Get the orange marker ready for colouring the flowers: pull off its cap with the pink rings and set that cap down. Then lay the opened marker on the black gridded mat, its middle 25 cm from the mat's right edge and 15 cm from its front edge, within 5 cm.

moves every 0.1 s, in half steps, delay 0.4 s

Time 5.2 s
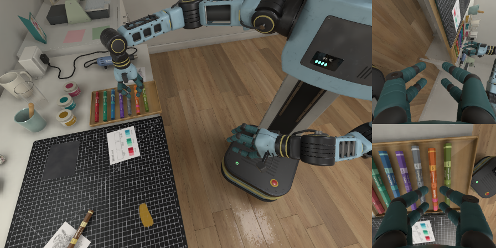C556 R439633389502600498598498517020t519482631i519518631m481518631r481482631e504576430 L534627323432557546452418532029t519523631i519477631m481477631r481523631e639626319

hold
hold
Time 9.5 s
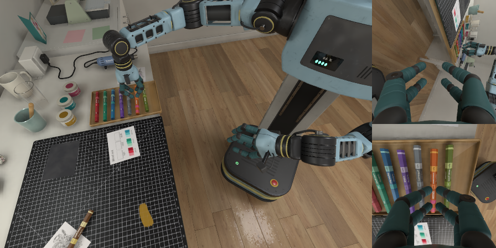C556 R440634389500600500598500521005t519490631i519511630m481510631r481490631e504576431 L535627323432557546452418532029t519523631i519477631m481477631r481523631e639626319

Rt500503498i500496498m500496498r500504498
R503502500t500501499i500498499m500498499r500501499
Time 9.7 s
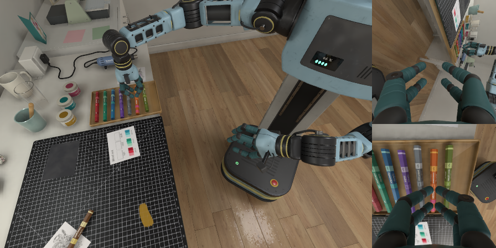C556 R440634389500600500598500521001t519492631i519510631m481508631r481491631e504576431 L535627323432557546452418532029t519523631i519477631m481477631r481523631e639626319

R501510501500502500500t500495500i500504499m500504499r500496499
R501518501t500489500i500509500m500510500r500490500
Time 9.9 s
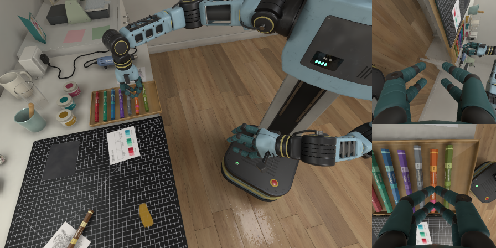C556 R440634389500600500598500521000t519494631i519508631m481507632r481493632e504576431 L535627323432557546452418532029t519523631i519477631m481477631r481523631e639626319

R500522500500504500500t500489500i500510500m500511500r500490500
R500524500i500507500m500508500
R500524500
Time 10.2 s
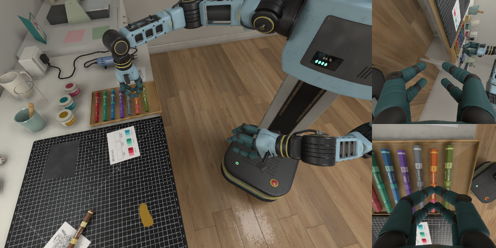C556 R440634389500600500598500521000t519494631i519508631m481507631r481493631e504576431 L535627323432557546452418532029t519523631i519477631m481477631r481523631e639626319

R500524500500502503500
R503522500501502501500
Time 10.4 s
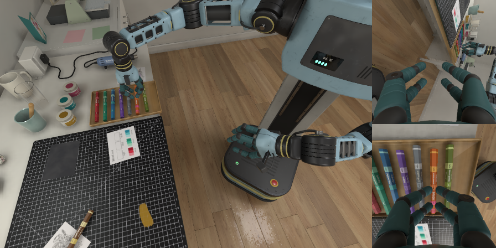C556 R440636389500600500598500520009t519487631i519513631m481512631r481488631e504576431 L535627323432557546452418532029t519523631i519477631m481477631r481523631e639626319

R503516500
R503508500500502500500
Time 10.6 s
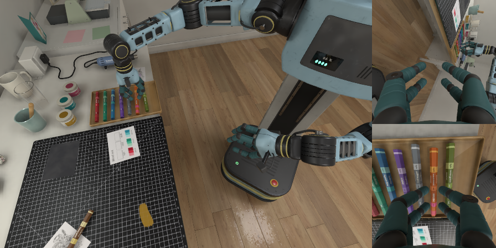C556 R439638389501600500598499519018t519483631i519517631m481517631r481483631e504575430 L535627323432557546452418532029t519523631i519477631m481477631r481523631e639626319

hold
hold
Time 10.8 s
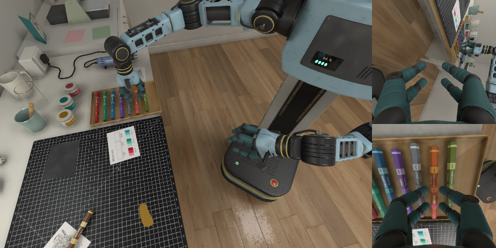C556 R439640389500600500598500519019t519482631i519517631m481518631r481483631e503575430 L535627323432557546452418532029t519523631i519477631m481477631r481523631e639626319

hold
R503504500
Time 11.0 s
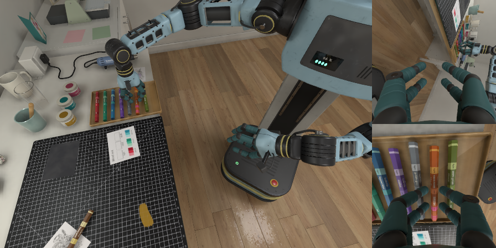C556 R439641389500600501598500519019t519482631i519518631m481518631r481482631e503576430 L535627323432557546452418532029t519523631i519477631m481477631r481523631e639626319

R503510500
R503516500
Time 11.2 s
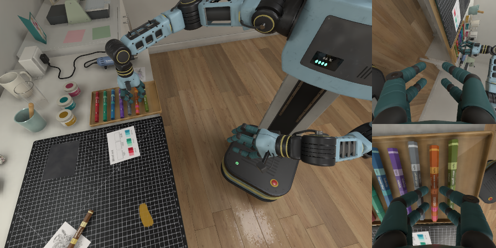C556 R439642389500600500598500518019t519482631i519518631m481518631r481482631e503575429 L535627323432557546452418532029t519523631i519477631m481477631r481523631e639626319

R503518503
R504520501
R504518501
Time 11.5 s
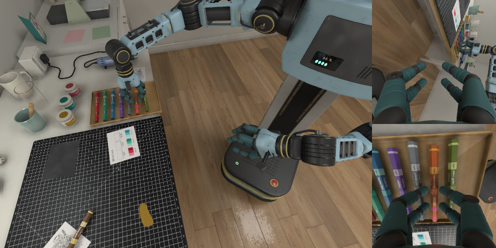C556 R439642389500600500598500518019t519482631i519518631m481518631r481482631e503576429 L535627323432557546452418532029t519523631i519477631m481477631r481523631e639626319

R503512500
hold
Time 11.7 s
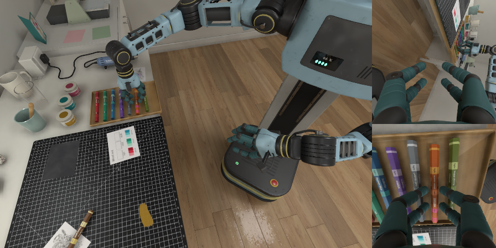C556 R439643389500600500598500518019t519482631i519518631m481518631r481482631e503576429 L535627323432557546452418532029t519523631i519477631m481477631r481523631e639626319

hold
Rt500504500i500496500m500496500r500504500
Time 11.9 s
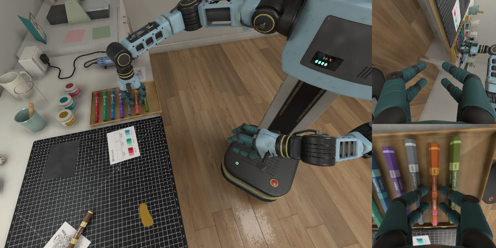C556 R439645389500600500598500518019t519482631i519518631m481518631r481482631e503576429 L535627323432557546452418532029t519523631i519477631m481477631r481523631e639626319

hold
Rt500504500r500504500
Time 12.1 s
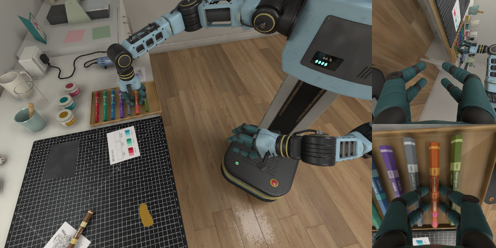C556 R439646389500600500598500518019t519483631i519518631m481518631r481483631e503576429 L535627323432557546452418532029t519523631i519477631m481477631r481523631e639626319

Rt500505500i500499500m500496500r500505500
Rt500501500i500498500m500498500r500502500
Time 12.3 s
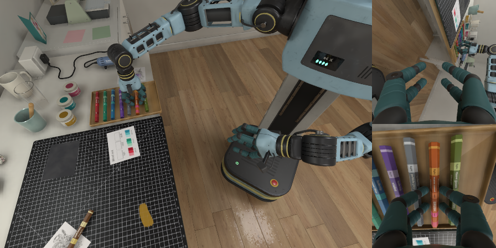C556 R439646389500600500598500518019t519483631i519517631m481518631r481483631e503577429 L535627323432557546452418532029t519523631i519477631m481477631r481523631e639626319

Rt500501499i500497499m500497499r500503499
Rt500501499i500496499
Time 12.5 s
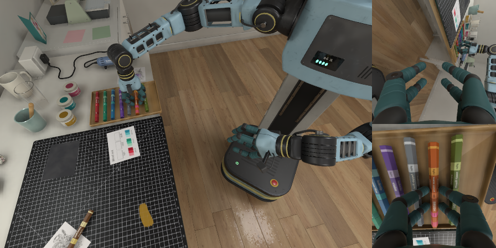C556 R439646389500600500598500518015t519485631i519516631m481516631r481484631e503577428 L535627323432557546452418532029t519523631i519477631m481477631r481523631e639626319

Ri500497499
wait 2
R503500503
R503494503
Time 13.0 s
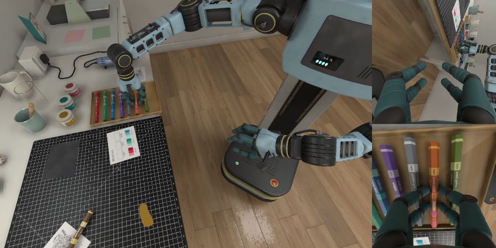C556 R439646389500600500598500518014t519485631i519515631m481515631r481485631e503577428 L535627323432557546452418532029t519523631i519477631m481477631r481523631e639626319

R503488503
R504480501
R504474501
R506468500
R504464501
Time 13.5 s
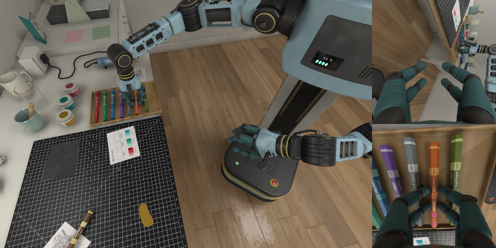C556 R439646389500600500598500518014t519485631i519515631m481515631r481485631e503577429 L535627323432557546452418532029t519523631i519477631m481477631r481523631e639626319

R504460501
R503456503
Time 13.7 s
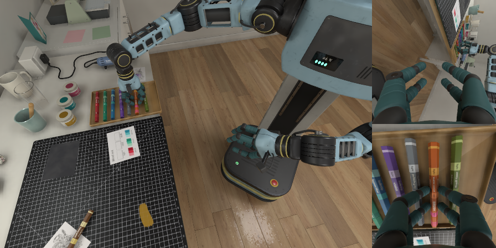C556 R439645389500600500598500518014t519485631i519515631m481515631r481485631e503576429 L534627323432557546452418532029t519523631i519477631m481477631r481523631e639626319

R504456501
R504466501
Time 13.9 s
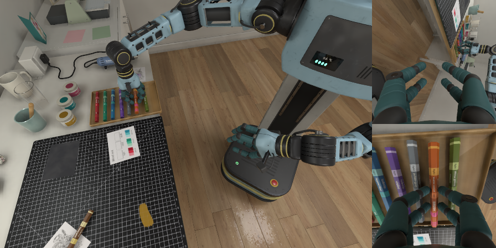C556 R439643389500600500598500518014t519485631i519515631m481515631r481485631e503576429 L535627323432557546452418532029t519523631i519477631m481477631r481523631e639626319

hold
hold
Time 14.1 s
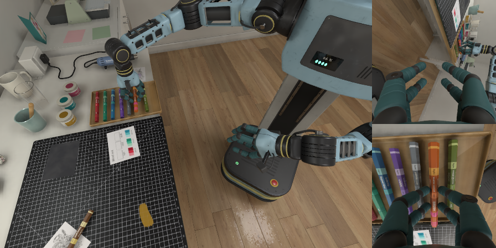C556 R439640389500600500598500518014t519485631i519515631m481515631r481485631e503575430 L535627323432557546452418532029t519523631i519477631m481477631r481523631e639626319

hold
hold
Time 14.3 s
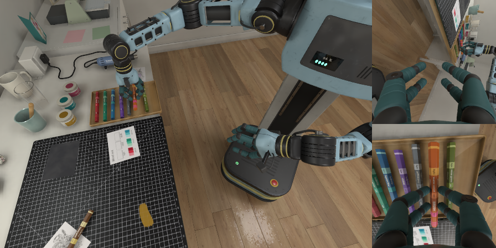C556 R439636389500600500598500518014t519485631i519515631m481515631r481485631e503575430 L535627323432557546452418532029t519523631i519477631m481477631r481523631e639626319

R521498487500506497500
R543498469498510493500
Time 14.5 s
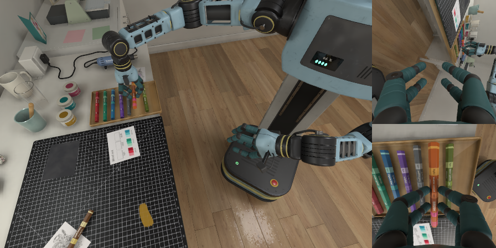C556 R439634389500600500598500518014t519485631i519515631m481515631r481485631e504575430 L535627323432557546452418532029t519523631i519477631m481477631r481523631e639626319

R573500446497518486500e506508505
R597502429495524482500e504510504
R611504418495528476500
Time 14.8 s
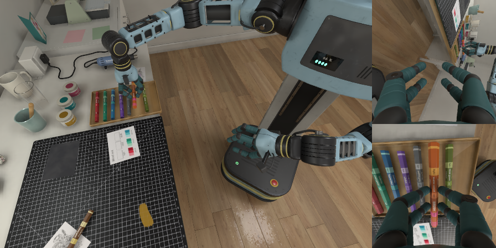C556 R439634389500600500598500518014t519485631i519515631m481515631r481485631e504575430 L535627323432557546452418532029t519523631i519477631m481477631r481523631e639626319

R619504412495530473500
R620502408494530472500
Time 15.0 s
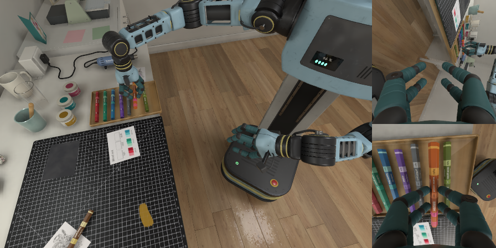C556 R441634387501600500599499516014t519485631i519515631m481515631r481485631e504575430 L535627323432557546452418532029t519523631i519477631m481477631r481523631e639626319

R620500405494532472500
R619500400494532472500
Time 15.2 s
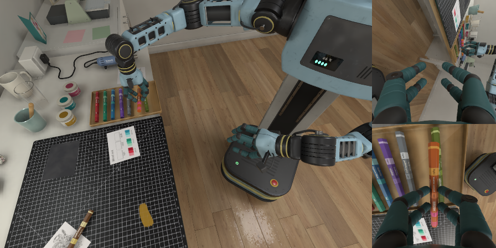C556 R447634382505600499599495510014t519485631i519515631m481515631r481485631e504576431 L535627323432557546452418532029t519523631i519477631m481477631r481523631e639626319

R619498398494532472500
R617498396494532472500
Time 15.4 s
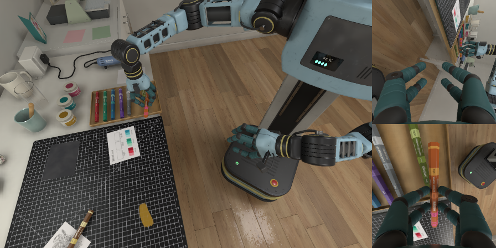C556 R456635375511599497599489503014t519485631i519515631m481515631r481485631e504577431 L535627323432557546452418532029t519523631i519477631m481477631r481523631e639626319

R614496394491532472500
R610494392491532472500
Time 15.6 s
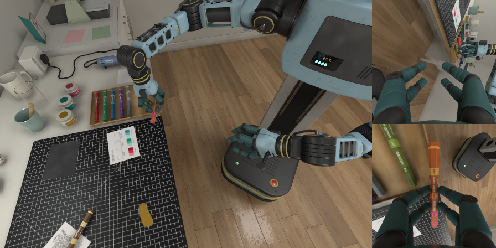C556 R465635368518598495598482495014t519485631i519515631m481515631r481485631e504577430 L535627323432557546452418532029t519523631i519477631m481477631r481523631e639626319

R607494389491532472500
R607492387492532473500
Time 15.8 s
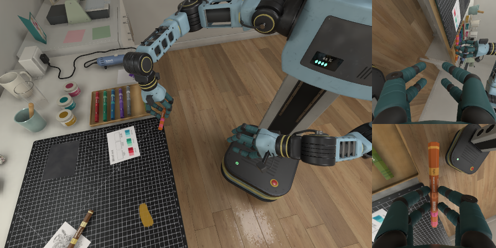C556 R474635360524597492596475487014t519485631i519515631m481515631r481485631e503577429 L535627323432557546452418532029t519523631i519477631m481477631r481523631e639626319

R606492385492532473500
R603490385492530473500
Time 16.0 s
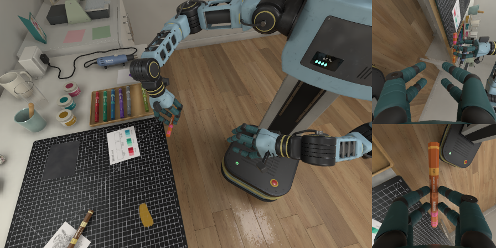C556 R483635352529595488593469479014t519485631i519515631m481515631r481485631e502579426 L535627323432557546452418532029t519523631i519477631m481477631r481523631e639626319

R597490388492530473500
R582490404494526478500
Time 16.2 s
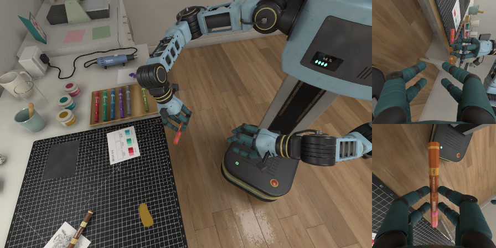C556 R491635344535592484588462472014t519485631i519515631m481515631r481485631e502584423 L535627323432557546452418532029t519523631i519477631m481477631r481523631e639626319

R566492425495520482500
R543494452
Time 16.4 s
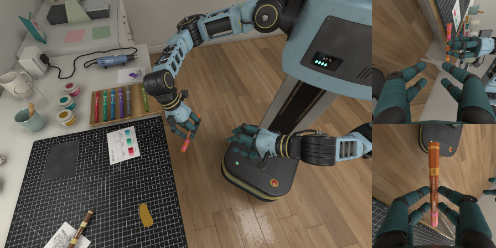C556 R499635335539590479583456465014t519485631i519515631m481515631r481485631e503589419 L535627323432557546452418532029t519523631i519477631m481477631r481523631e639626319

hold
R511498491
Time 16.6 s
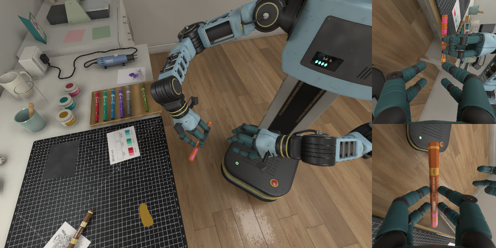C556 R507634326544586474576449460014t519485631i519515631m481515631r481485631e504595414 L535627323432557546452418532029t519523631i519477631m481477631r481523631e639626319

hold
hold
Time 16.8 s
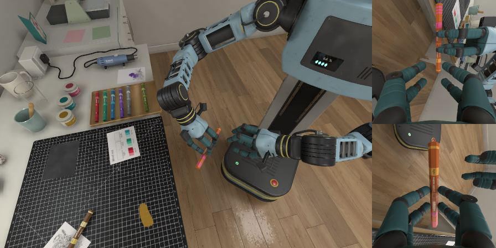C556 R512633320546584471571445456014t519485631i519515631m481515631r481485631e505598409 L535627323432557546452418532029t519523631i519477631m481477631r481523631e639626319

hold
hold
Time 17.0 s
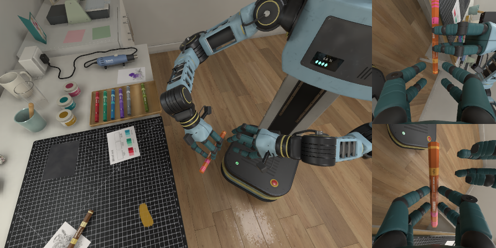C556 R515633317548582469569443455014t519485631i519515631m481515631r481485631e505600407 L535627323432557546452418532029t519523631i519477631m481477631r481523631e639626319

hold
R500500500
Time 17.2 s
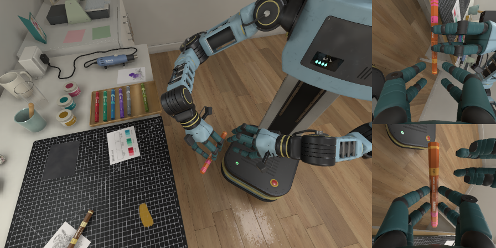C556 R515633316548582469568443455014t519485631i519515631m481515631r481485631e505600407 L535627323432557546452418532029t519523631i519477631m481477631r481523631e639626319

hold
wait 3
L490508510
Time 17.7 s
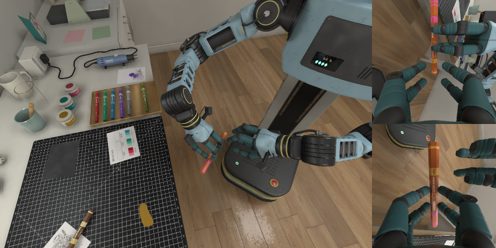C556 R515633316548582469568443455014t519485631i519515631m481515631r481485631e505600407 L535627323432557546452418532029t519523631i519477631m481477631r481523631e639626319

L476518519501498499500t500499500i500501500m500501500r500499500
L464528526t500493498i500510497m500510497r500490497e483494500
L461532529t500497500i500503500m500503500r500497500e486492489
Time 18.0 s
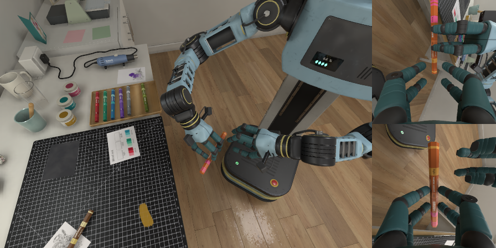C556 R515633316548582469568443455014t519485631i519515631m481515631r481485631e505600407 L535627323432557546452418532029t519523631i519477631m481477631r481523631e639626319

L464530526t500492497i500512496m500512496r500488496e487492482
L471526522t500500501i500500501m500500501r500500501e490492482
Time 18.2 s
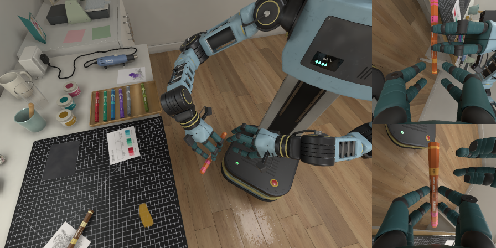C556 R515633316548582469568443455014t519485631i519515631m481515631r481485631e505600407 L534627323432557546452418532029t519523631i519477631m481477631r481523631e639626319

Lt500502501i500498501m500498501r500502501e493494487
L493508507i500495502m500495502r500505502
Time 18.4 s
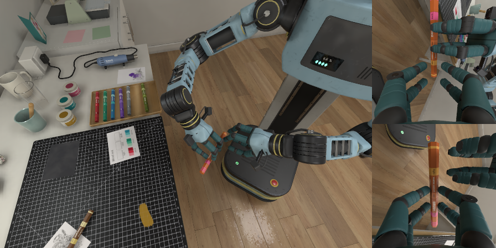C556 R515633316548582469568443455014t519485631i519515631m481515631r481485631e505600407 L531629326432557546452418531021t519519630i519482630m481482630r481518630e638626319

hold
L501500501501500501500t500495500i500504501m500504501r500496501
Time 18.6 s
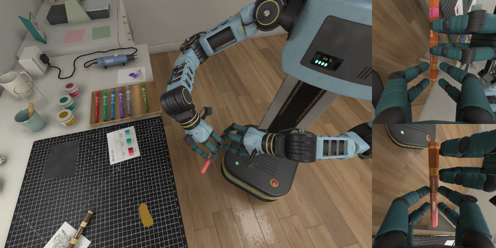C556 R515633316548582469568443455014t519485631i519515631m481515631r481485631e505600407 L528632328432558546451418531014t519516630i519485629m481485629r481515629e636625318

Li500504500m500504500r500496500
Lt500495500i500505500m500505500r500495500
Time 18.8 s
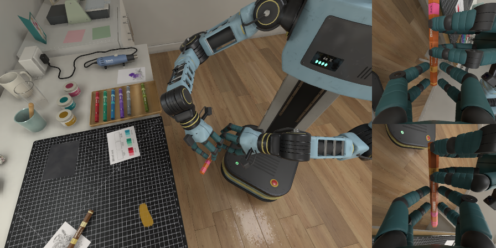C556 R515633316548582469568443455014t519485631i519515631m481515631r481485631e505600407 L526633329432558546451418531019t519518631i519483630m481483630r481517630e636624317

Lt500495500i500505500m500505500r500495500
Lt500499500i500501500m500501500r500498500
